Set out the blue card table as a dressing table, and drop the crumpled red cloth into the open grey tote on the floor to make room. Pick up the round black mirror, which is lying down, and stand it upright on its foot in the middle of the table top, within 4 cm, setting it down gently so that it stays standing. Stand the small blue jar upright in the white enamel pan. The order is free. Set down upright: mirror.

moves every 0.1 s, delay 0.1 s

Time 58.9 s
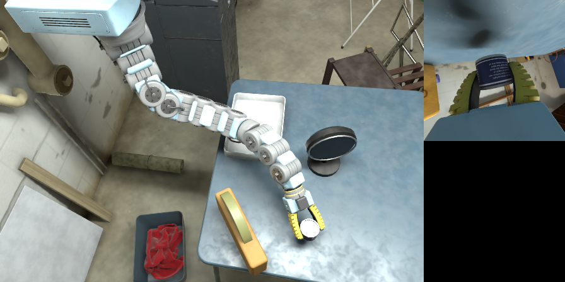C557 R543773331530558424593499536057e487745423

R478493542499506502500e498499551
R480491545499505502500
R482490547500505501500
R483489548499505501500
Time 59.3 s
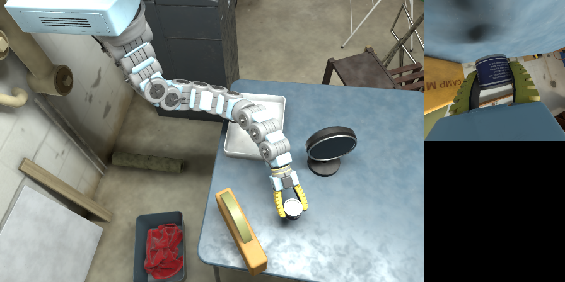C557 R532770348523558422596499527057e485745444

R483489548499505501500
R482490549499505501500
R482490549499504501500
R483489548499504501500e486496543
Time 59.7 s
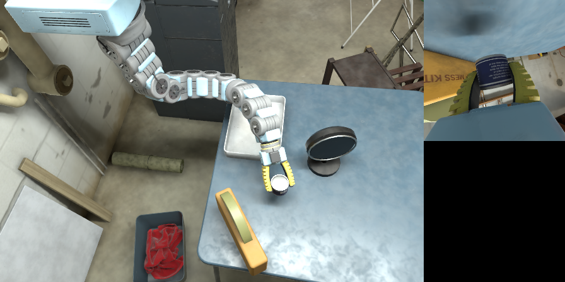C557 R523765369517558421598499521057e480743465

R483489548500505501500
R485491548500506501500
R486494548499508501500
R487499548499511501500e488506530
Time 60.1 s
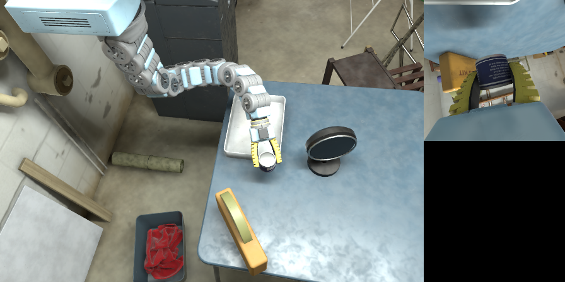C557 R514761389512559420599499514057e472742483

R489503548499512501500e491506527
R492508548500514501500e496510521
R493512547500517501500e502511516
R494513543500516500500e505503515
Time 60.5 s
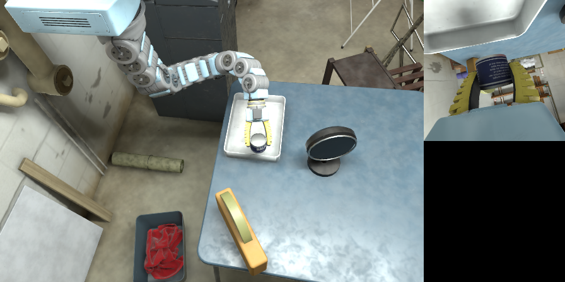C557 R508763410497558419600500496057e467746495

R495512536501514500500e505493516
R496509526501510500500e504491512
R499504516500506500500e504493507
R500501508
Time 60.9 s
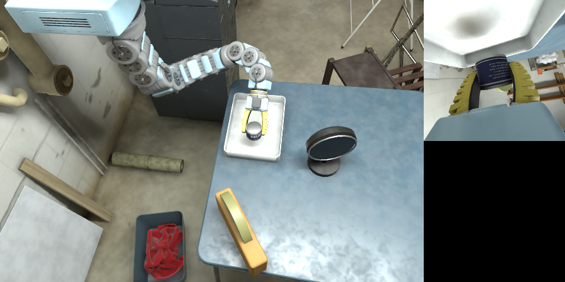C557 R505768426481558421597500476057e468746501

hold
hold
hold
hold
hold
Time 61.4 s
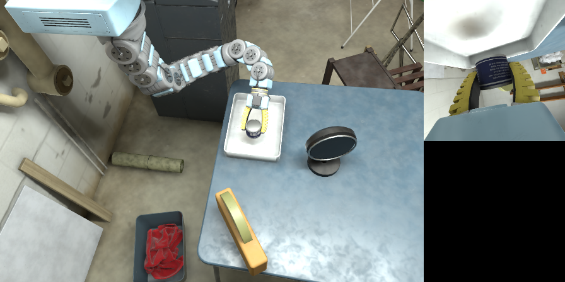C557 R505769428479558421596500473057e469745502

hold
R501500500
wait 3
R500505500
R500512500
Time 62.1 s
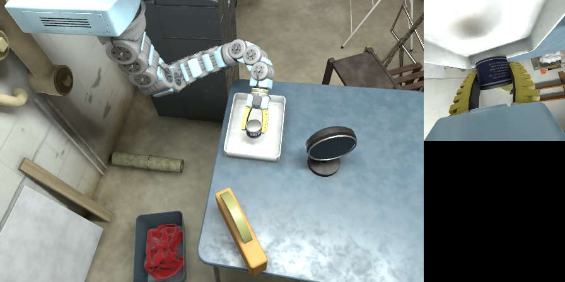C557 R505769428479558421596500473057e469745502

R500520500
R500525500e495504498
R500524500501500500500e496502498
R499520500e496504498
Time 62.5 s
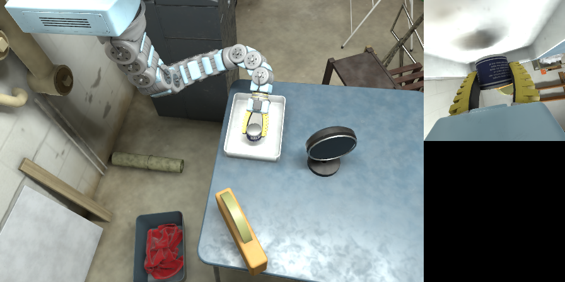C557 R505777427478557421596500473057e468748501

R500515501
R500510501
R501506500
R501503500500500500523
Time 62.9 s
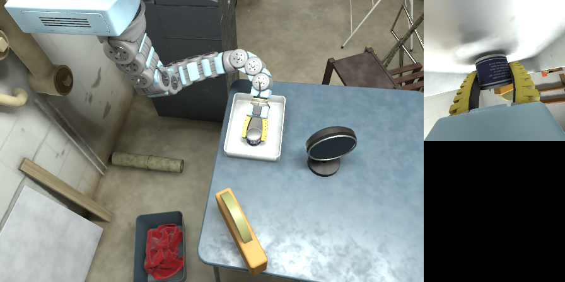C557 R505784428478558422596500473057e466750500

R500501500
hold
hold
hold
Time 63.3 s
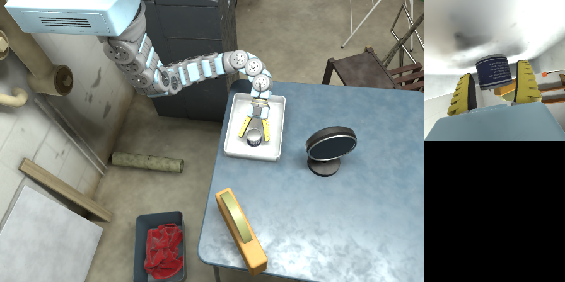C557 R505785428478558422596500473081e466751499

hold
R501496502
R502490506500500500504
R504481512
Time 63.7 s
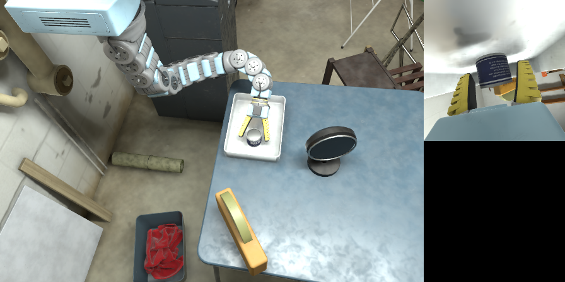C557 R505784428478558422596500473081e467750500

R505474516500500500506
R505470518
R505469519
R505472517
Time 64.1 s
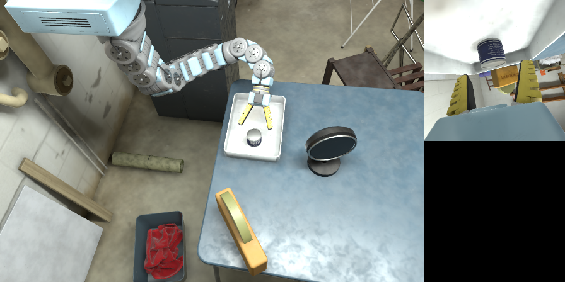C557 R507772435479558422596500473089e468744504

R505477514500500501503
R502484509
R502491505
R501496502
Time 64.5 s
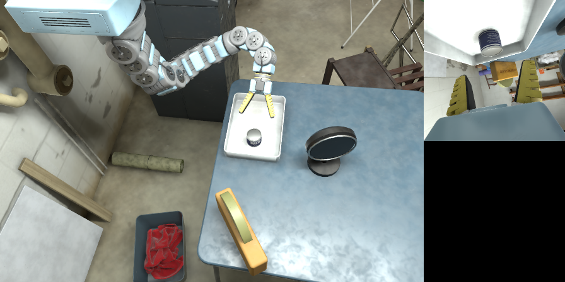C557 R509763441479559422596500474092e470738508

hold
hold
hold
hold
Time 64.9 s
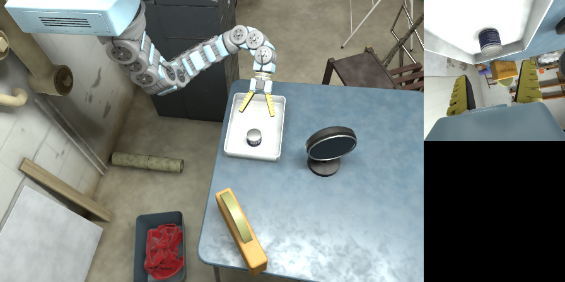C557 R509762441478558422596500474092e470738509

hold
hold
hold
hold
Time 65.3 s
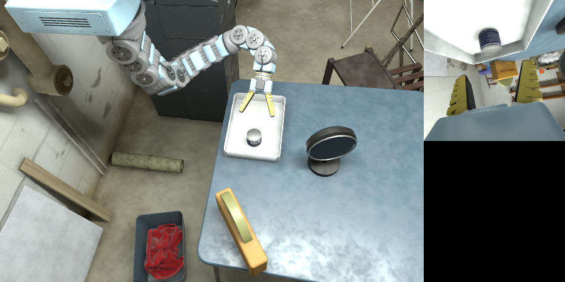C557 R509762441478558422596500474092e471738508

done
